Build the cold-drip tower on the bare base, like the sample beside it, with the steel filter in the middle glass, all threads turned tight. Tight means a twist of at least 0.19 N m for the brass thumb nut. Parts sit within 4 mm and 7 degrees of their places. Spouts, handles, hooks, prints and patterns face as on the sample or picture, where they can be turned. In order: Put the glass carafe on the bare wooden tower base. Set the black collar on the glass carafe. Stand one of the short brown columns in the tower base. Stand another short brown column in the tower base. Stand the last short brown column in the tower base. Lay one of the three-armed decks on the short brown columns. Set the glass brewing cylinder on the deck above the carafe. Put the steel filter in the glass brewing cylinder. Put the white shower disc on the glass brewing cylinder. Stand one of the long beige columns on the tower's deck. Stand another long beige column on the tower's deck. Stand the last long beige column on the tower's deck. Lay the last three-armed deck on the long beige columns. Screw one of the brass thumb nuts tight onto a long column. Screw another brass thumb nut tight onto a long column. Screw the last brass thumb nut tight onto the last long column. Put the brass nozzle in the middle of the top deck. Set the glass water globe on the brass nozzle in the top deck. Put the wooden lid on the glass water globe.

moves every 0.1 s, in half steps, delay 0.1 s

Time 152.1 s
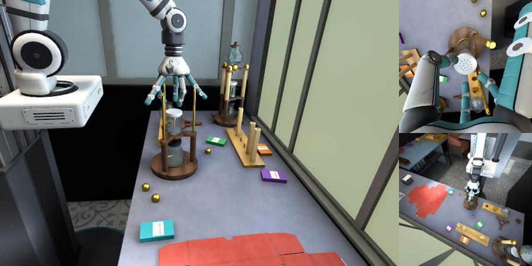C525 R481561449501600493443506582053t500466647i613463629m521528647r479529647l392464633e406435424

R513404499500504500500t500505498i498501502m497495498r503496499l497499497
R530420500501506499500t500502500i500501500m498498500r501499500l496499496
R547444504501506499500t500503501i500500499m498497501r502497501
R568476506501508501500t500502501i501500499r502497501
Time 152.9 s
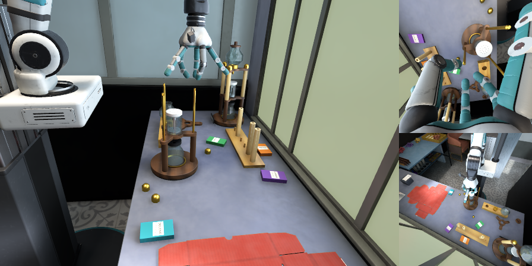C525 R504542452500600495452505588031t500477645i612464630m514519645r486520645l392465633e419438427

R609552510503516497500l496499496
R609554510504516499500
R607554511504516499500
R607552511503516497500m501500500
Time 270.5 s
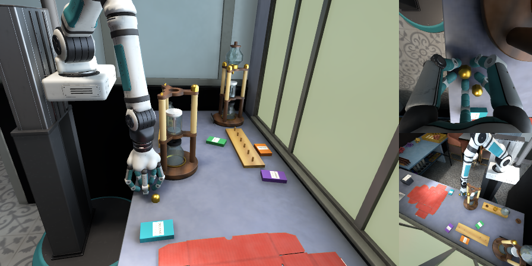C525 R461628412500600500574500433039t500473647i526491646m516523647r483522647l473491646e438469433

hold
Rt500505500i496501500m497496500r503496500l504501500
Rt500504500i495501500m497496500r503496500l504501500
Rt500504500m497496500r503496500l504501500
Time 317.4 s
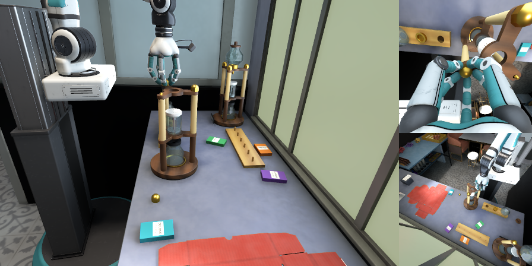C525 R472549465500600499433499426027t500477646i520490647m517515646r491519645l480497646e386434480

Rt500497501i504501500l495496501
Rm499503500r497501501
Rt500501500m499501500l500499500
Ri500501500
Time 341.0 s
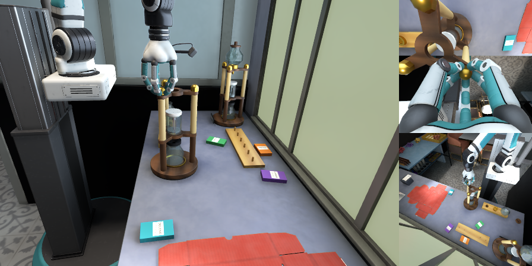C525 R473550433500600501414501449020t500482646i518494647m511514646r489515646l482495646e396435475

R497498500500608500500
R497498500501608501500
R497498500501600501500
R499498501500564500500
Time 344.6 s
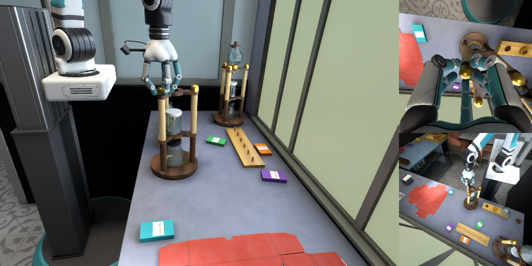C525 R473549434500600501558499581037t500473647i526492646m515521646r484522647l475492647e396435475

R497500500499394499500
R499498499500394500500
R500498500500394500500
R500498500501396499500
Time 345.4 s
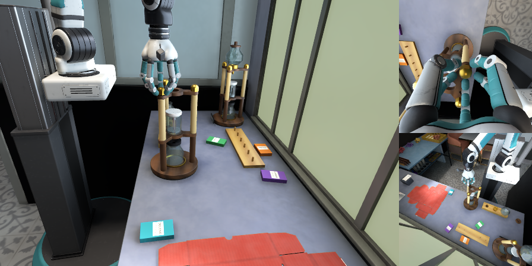C525 R473549434501600500422500563037t500473647i526492646m515521646r484522647l475492647e395435475

hold
R500498500500500500500
hold
Rt500501500l501500500
R499500499500502500500t500505500i497501500m498497500r502497500l504501500
R499500499500504500500t500506500i496501500m497496500r503496500l506502500
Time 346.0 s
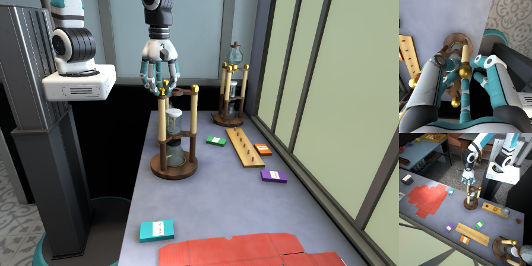C525 R473549434500600501422500562036t500475647i525492646m515521646r485521647l476492647e396435475

R499500499500512500500t500506500i496501500r503496500
R500500500500524500500t500506500i496501500m497496500r503496500l506502500
R500500500500538500500t500506500i496501500m497496500r503496500l506502500
R497500500500554500500t500500499i496501500m497496500r503496500l504501499
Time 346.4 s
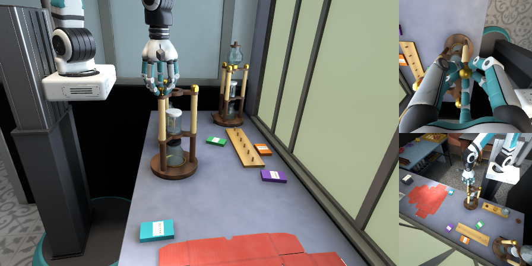C525 R473549434500600501433500575025t500481648i521493647m513517647r488517647l481494648e396435475

R497500500500574500500i495501500m500500499l501500499
R497500500501592501500t500507497i495502498m496495497r504495497l508502496
R499500499501604501500t500514494i488505493m492489492r508489492l516505491
R499500499500608500500t500519491i481507488m487483488r512483487l524507486
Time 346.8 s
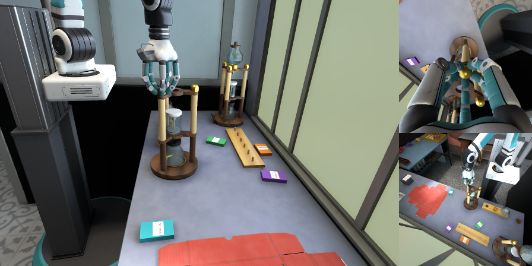C525 R473549433500600501491499600022t500481647i519494647m512516646r489516647l482495647e396435475

R497498500500608500500i481507488m487483488r512482487l524506486
R499498501501608501500i481506488m487483488l523504486
R499498501501608501500
R499498501500608500500
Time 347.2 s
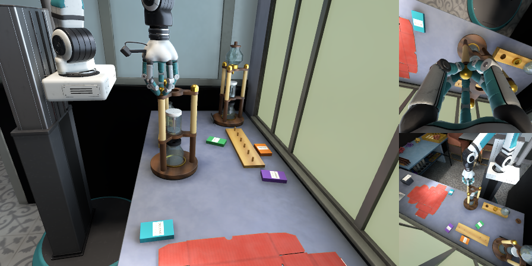C525 R473549433500600501565499576020t500482647i518494646m512516646r490515646l482496647e396435475

R499498501500608500500
R499498501501608501500
R500498500501608501500
R500498500500608500500l523503486
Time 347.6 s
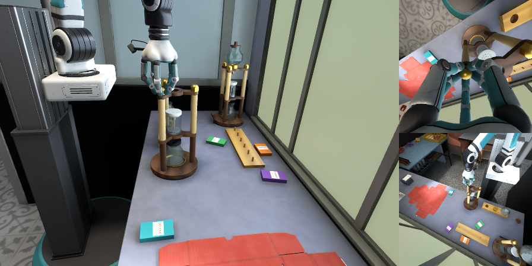C525 R473549433500600500599500517020t500482647i518494646m511516646r490515646l482496647e396435475

R500498500500608500500
R500498500501608499500
R500498500501610499500
R500498500500610500500l523502486
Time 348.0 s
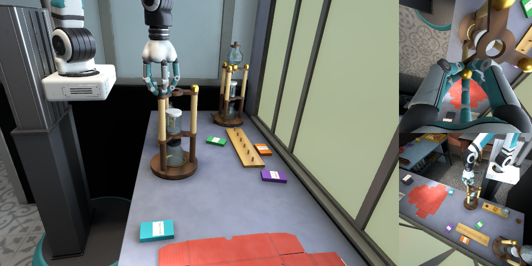C525 R473549433500600501574500433020t500482647i518494646m511515646r490515646l482496647e396435475

R500498500501608501500
R500498500500608500500
R500498500500608500500
R500498500500608500500
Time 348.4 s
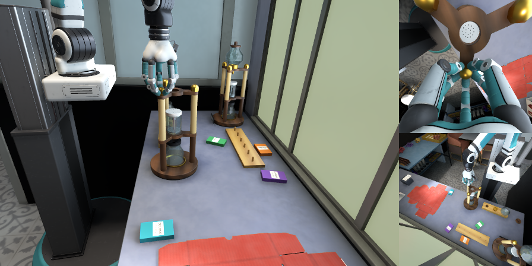C525 R473549434500600500504500400020t500482647i518495646m511516646r489515646l482495647e396435475

R500498500500608500500
R499498499500608500500
R499498499500608500500
R499498499500608500500
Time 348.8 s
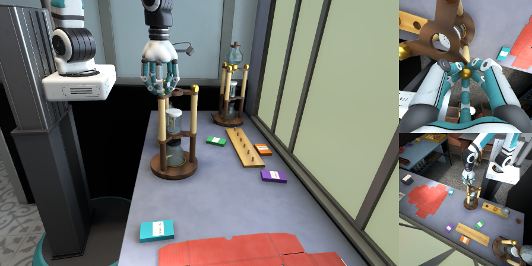C525 R473549434500600501432501427020t500482647i518495646m511515646r489515646l482495647e396435475

R499498499500608500500
R499498499500608500500i481504488m487484489r511482488l523502487
R499498499500608500500
R499498499501608501500
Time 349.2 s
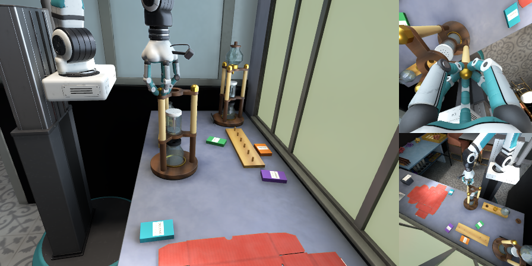C525 R473549434501600501400501498020t500482647i518494646m511515646r489515646l482495647e396435475

R499498499501580501500
R499498499499538501500
hold
R499496499500500500500
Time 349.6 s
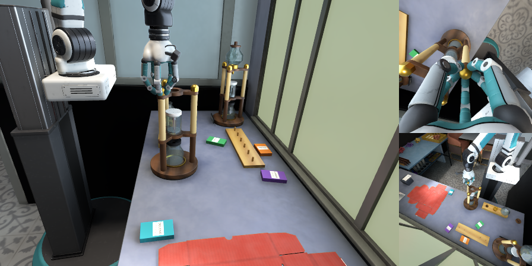C525 R473549434500600500406500534020t500482647i518494646m511515646r489514646l482495647e396435475

hold
Ri482504489m489485489r511484488l522503487
Rt500508497i491502496m494492496r506492495l511501495
R499498499500498500500t500499500i500500501m500499500r500499500l501500500
R497498500500490500500i501500500m500501500r500501500l499500500
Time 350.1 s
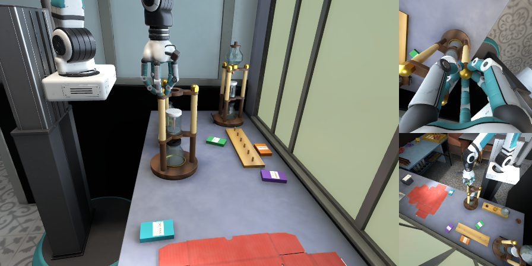C525 R473549434500600501406500533022t500481648i519494646m511516647r488515647l481495647e396435475

R497498500500476500500m500500499
R499500499500448500500t500500499i500500499m501501499r500501499l500500499
R499498499500418500500t500499499i501500499l499500499
R499498499499402499500t500495499i505498499m504504500r497504499l495498499
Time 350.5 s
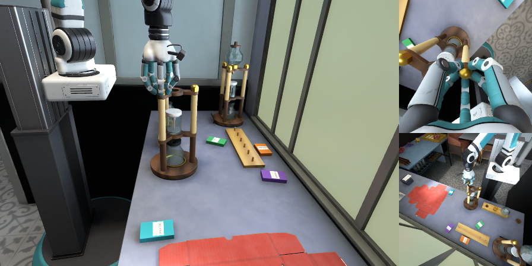C525 R473549433500600501400500497026t500479647i520494646m512518646r487516647l480494647e396435475

R497498500499396499500t500492499i507497500m504505500r496506499l493497499
R497498500500394500500t500494500r496506500l495498500
R500500500500394500500t500498500i503499501m501502500r499503500l498499500
R500500500500394500500i500500501r500501501
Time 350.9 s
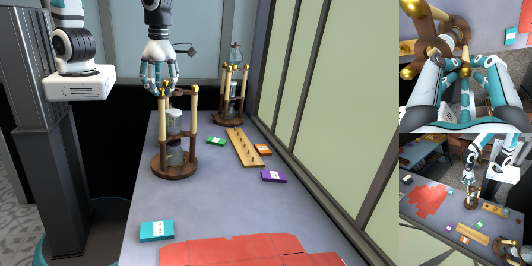C525 R473549433500600500431500428038t500473647i526491646m516522646r484522646l474492647e396435475

R500498500500394500500
R499498499501394499500
R499500499501396499500
R499500499499396499500
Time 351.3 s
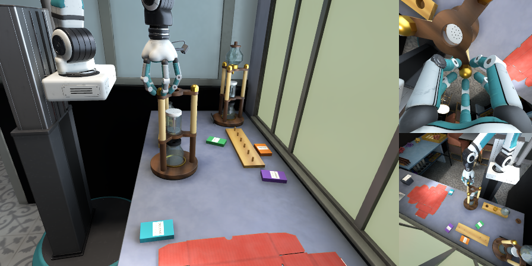C525 R473549433500600501492501400037t500473647i526491647m515522646r484522647l474492647e396435475

R500498500499394499500i499500500
R499498501500394500500
R497498500500394500500
R499498499500394500500
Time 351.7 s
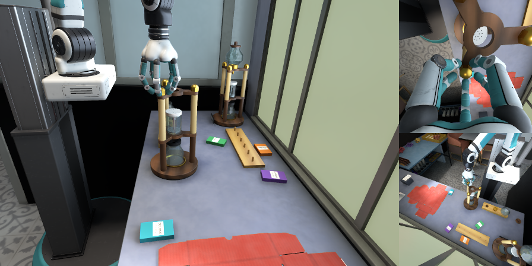C525 R473549434500600501564500423037t500473647i525492647m515522646r484522647l474492647e396435475

R500498500500394500500
R500500500500396500500
R499500499499396499500
R499498499500394497500
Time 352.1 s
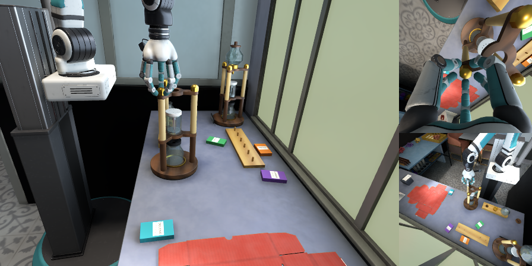C525 R473549433500600500600500499037t500473647i525492647m515522646r484522647l474492647e396435475

R500498500500394500500
R500498500500394500500
R499500499500394500500
R499498499500394500500
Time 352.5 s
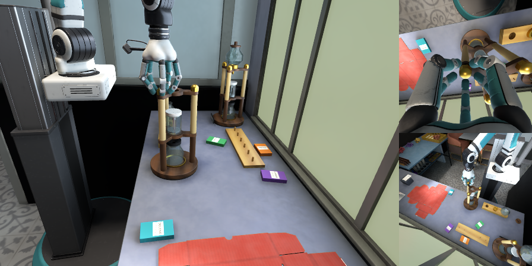C525 R473549433500600501571499570037t500473647i525492647m515522646r484522647l474492647e396435475

R499498499499394499500
R500500500499396499500
R499500501500396500500
R499498501500394500500
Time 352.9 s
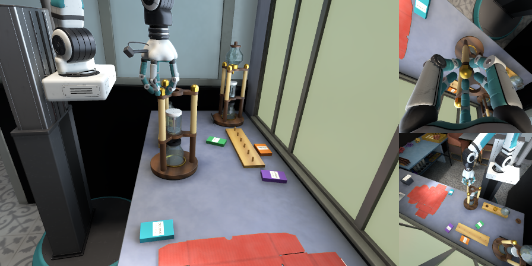C525 R473549433500600500502500600037t500473647i525492647m515522646r484522647l474492647e396435475

R499498499501394499500
R499498499500394497500
R499500499499396499500
R500500500500426500500
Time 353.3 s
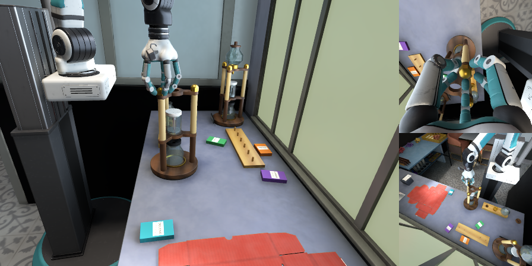C525 R473549433501600501439500579037t500473647i525492647m515522646r484522647l474492647e395435475

R500498500500468500500
R499498499
hold
R497500500500500500500i499501500m501500501r501499500
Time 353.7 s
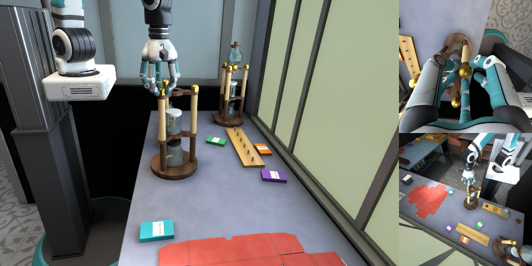C525 R473549433500600501422500562037t500473647i525492647m515522646r484522647l474492647e395435475

R500500500500502500500t500504500i496502500m499497501r503496500l504501500
R500500500500506500500t500505500i495502500m498496500l505501500
R500500500500514500500t500505500i495502500m497495500r503496500
R497500500500524500500t500505500i495502500m496495500r503496500l505502500
R497498500500538500500t500505500i495502500m497496500r503496500l505502500
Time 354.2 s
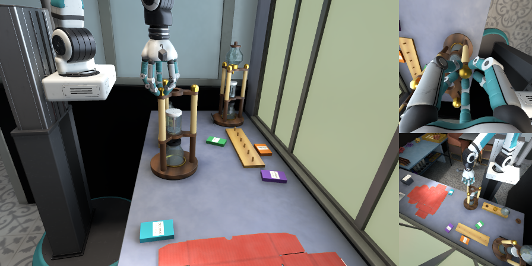C525 R473549433500600500427500568028t500478647i520494647m514518647r487518647l479493647e395435475

R497498500500554500500t500503500i494502500m496495500r503495500l505502500
R499500499501576501500t500500499i499500499m496495499r500499499l500500499
R499500499501596501500t500506497i492502495m495494496r505493496l508502496
R500500500500606500500t500512494i484505490m491488491r510487491l516505491
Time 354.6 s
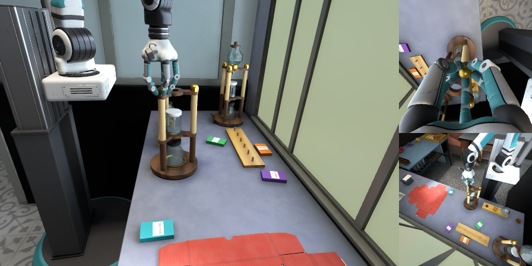C525 R473549433500600501465499594024t500479647i519494648m511515648r488517648l480494647e396435475

R500500500500608500500t500517491i478507486m488483486r514481486l523507486
R499498499500608500500
R499498499501608501500r512482487l521506487
R499496499501608501500l521505488
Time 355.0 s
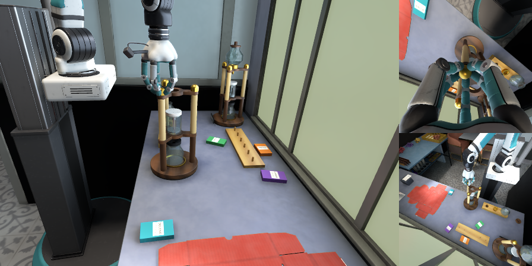C525 R473549434501600501533499594021t500481646i518495646m511514646r489516646l482495646e396435475

R499496499500608500500
R497496500500608500500
R497496500501608501500
R499496499501608501500
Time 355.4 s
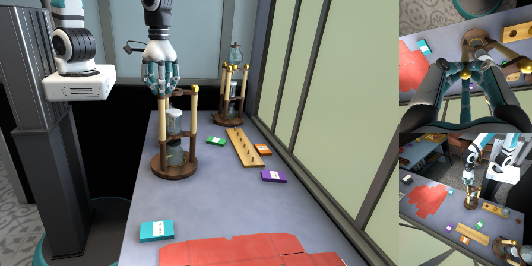C525 R473549434501600501594499534021t500481646i518495646m511515646r489515646l482495646e396435475

R499496499500608500500
R497496500500608500500
R497496500501608501500
R497496500501608501500
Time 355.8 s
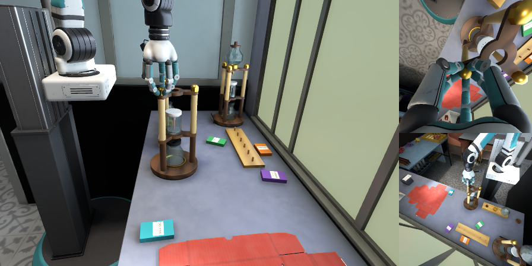C525 R473549434500600500590500456021t500481646i518495646m511514646r489515646l482495646e396435475

R497496500500608500500
R497496500500608500500i478505488m487484488
R497496500500608500500
R497496500500608500500
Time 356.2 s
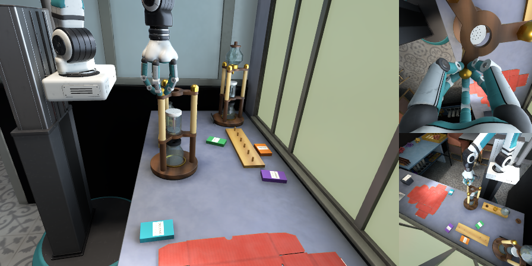C525 R473549433500600501532501405021t500481646i518495647m511514646r489515646l482495646e396435475

R497496500500608500500
R497496500500608500500
R497496500500608500500
R497496500500608500500
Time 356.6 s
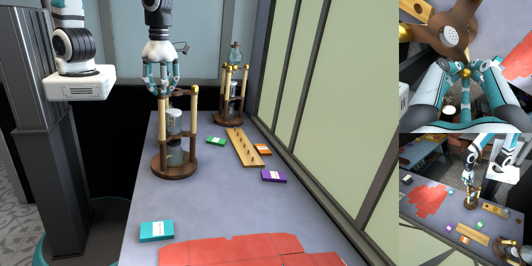C525 R473549433500600500455500411021t500481646i518495647m511514646r489515646l482495646e396435475

R497496500500608500500
R497496500500608500500
R499496501501608501500
R499496501501608501500
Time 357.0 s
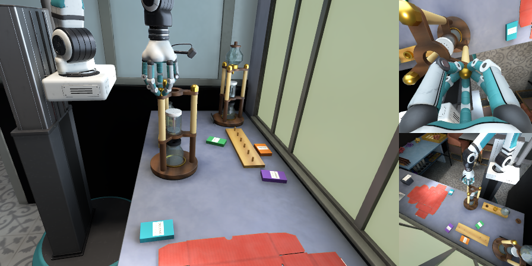C525 R473549433500600500405500470021t500481646i518495647m511514646r489515646l482495646e396435475

R500496500500608500500
R500496500500578500500i478504487r511482488l521504488
R500496500500534500500
hold
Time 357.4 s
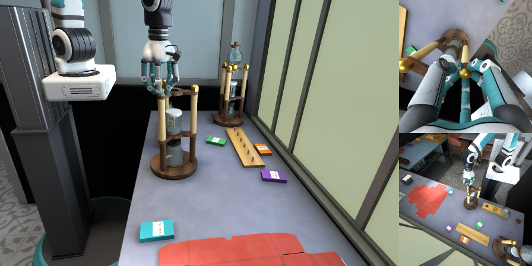C525 R473550433500600501406500533021t500481646i518495647m511514646r489515646l482494646e396435475

hold
Rt500510495i485502492m492489493r507488493l514503493
R500496500500496500500t500502499i496501499m498497499r502497499l503501499
R500496500500484500500t500499500i501500500m501500500r500501500l499500500
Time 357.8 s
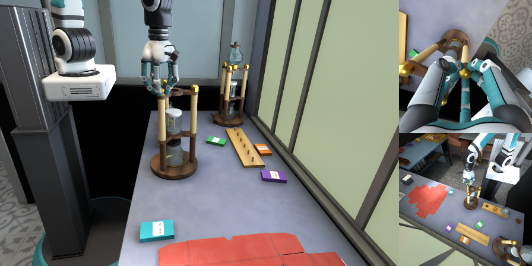C525 R473549433500600501405500533022t500481647i518495647m511515647r489516647l481494647e396435475

R500498500500466500500m500500499
R500498500500436500500t500499499m500500499r500500499l500500499
R500498500500410500500i500499499m500500499r500500499l499500499
R500498500501398499500t500496499i503498499m502502499r498502499l497499499
